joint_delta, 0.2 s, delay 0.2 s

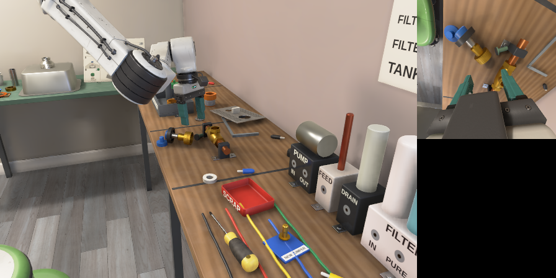R joints -121 -55 67 126 44 -99 -44, 715 26 102, 7 -11 -99, 89 45 1, 65. Torso joints 562. Camera 408 -967 497, 31 86 -41, 94 -35 -1

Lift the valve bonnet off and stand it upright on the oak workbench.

R416481356512290442496500
